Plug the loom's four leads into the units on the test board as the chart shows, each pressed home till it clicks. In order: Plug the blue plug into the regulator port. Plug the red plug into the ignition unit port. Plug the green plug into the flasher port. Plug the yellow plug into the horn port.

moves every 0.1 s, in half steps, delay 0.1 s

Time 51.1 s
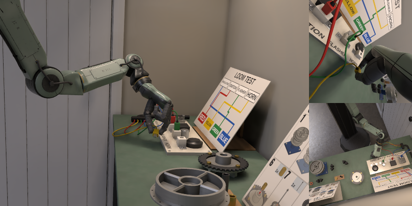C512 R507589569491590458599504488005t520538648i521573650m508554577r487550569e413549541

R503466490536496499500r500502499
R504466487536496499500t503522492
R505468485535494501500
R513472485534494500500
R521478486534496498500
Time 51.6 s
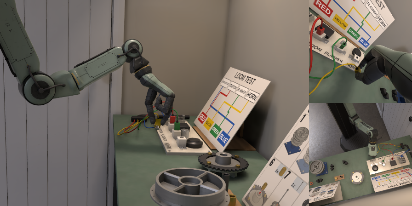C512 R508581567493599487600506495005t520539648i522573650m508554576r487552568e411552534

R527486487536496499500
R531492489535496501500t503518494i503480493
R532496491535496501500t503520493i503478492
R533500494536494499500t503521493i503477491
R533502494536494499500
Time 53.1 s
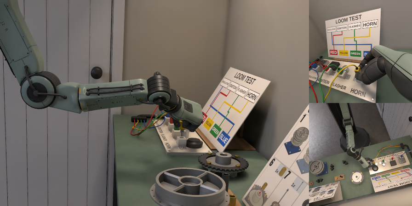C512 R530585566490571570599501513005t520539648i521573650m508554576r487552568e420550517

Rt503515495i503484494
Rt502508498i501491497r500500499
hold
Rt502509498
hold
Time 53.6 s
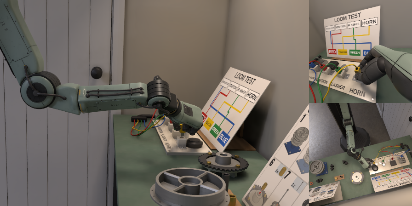C512 R530587566491571570599501512006t520538648i521573650m508554576r487552567e420550517

hold
hold
hold
hold
R499504502502496501500
R499506502504494501500
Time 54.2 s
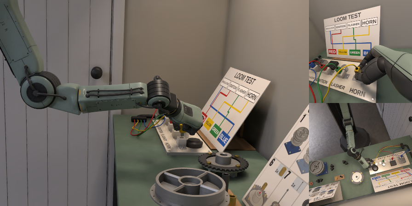C512 R530587566491571570599501512007t520538648i521573650m508554576r487552567e420550517

R502508501504496501500
R500512500
R499510502
R499508502
R500504500
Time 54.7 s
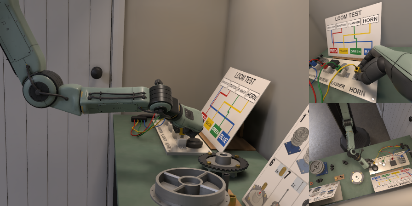C512 R530589566489569571599501515007t520538648i521573650m508554576r487552567e421549516

hold
Rt501510497r500500501
Rt501511497i502490497
Rt501514496i502487496
Rt501516495i502485495
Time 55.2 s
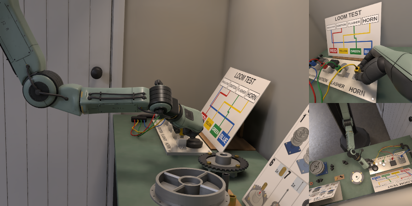C512 R530590566489569571599501515006t521538648i521573650m508554576r487552567e421549516

R499504502t502519494i503481494
R499508502499498502500t502522493i504479493
R497510501i504478492
R497514503t502522492
R496518505500498500500
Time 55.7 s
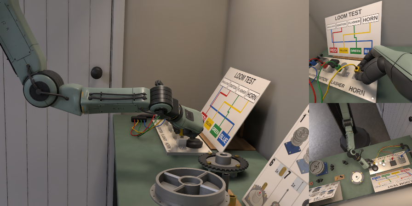C512 R530590566488569571599501515005t521539648i522572650m508554576r487552568e422549516

R496518505
R496522505
R496524507
R495526509
R495530509
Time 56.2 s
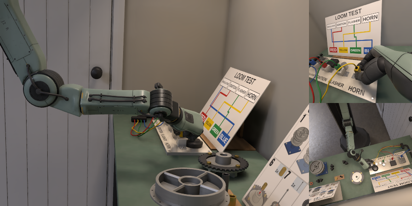C512 R530593566488569572599501516005t522539648i522572650m508554576r487552568e422549516

R495528509
R495532511
R494536513
R503502503500500500500
hold
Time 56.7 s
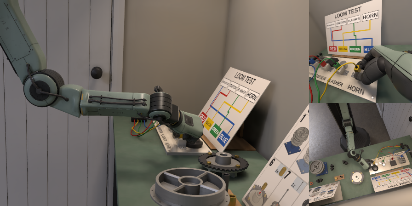C512 R530594566488569572599500516006t523538648i522572650m508554576r487552568e422549516

hold
hold
R503498503500500500500
R504498501
Rt500513496i501488496
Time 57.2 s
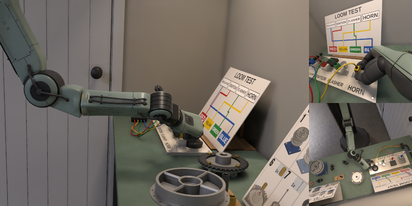C512 R530594566488569572599500516006t522538648i522572650m508554576r487552568e422549516

R502498501498500499500t500501500i500499500
Rt500499500i500501500
R502498501498500499500
R501498503498500499500i500501500
R499500502498500499500t500500499i500501500
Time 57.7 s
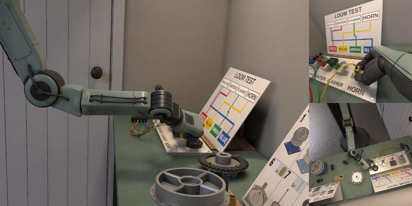C512 R531593566488570571599500516010t522535648i521573650m508554576r487552568e422549516

R501496498498500499500t501497500i500504500
R501490490t500492500i499510500m500499506r500498505
R500480479t498488500i498513500m500499505r500499506
R495468469t498488500i498513500m500499510r500499506
R489458461t498491500i499510500m500499508r500499506
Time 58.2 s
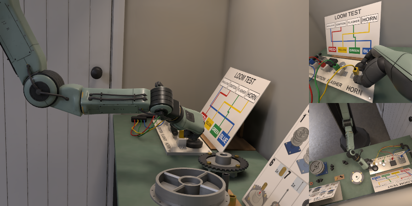C512 R531590563489571570599500516024t521526648i520584650m508553580r487551572e422549516

R479450454t499496501r500498505
R469446452i500503500m499500504r500498505
R459446456
R456454461
R459464470
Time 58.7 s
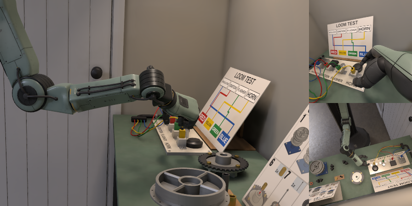C512 R523576551489571570599500515034t520519649i520592650m508552589r487548579e416552512

R469474480
R479482487
R486490491
hold
hold
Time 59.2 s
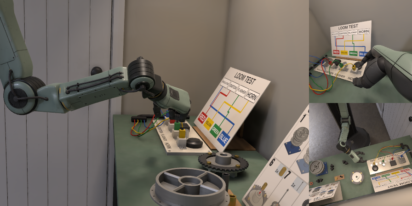C512 R516570546489571570599500516034t520520649i520593650m507552589r487548580e410554511

hold
hold
hold
hold
hold
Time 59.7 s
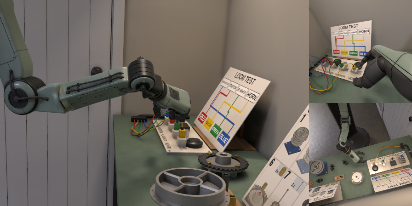C512 R516570547488570570599500516034t520520649i520593650m507552589r487548580e411553511

hold
hold
hold
hold
hold
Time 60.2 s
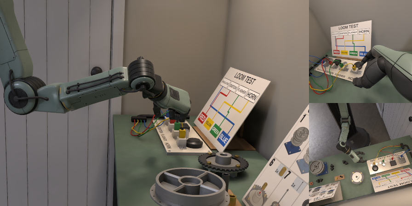C512 R516570547488570570599500516034t520520649i520593650m507552589r487548580e411553511

done
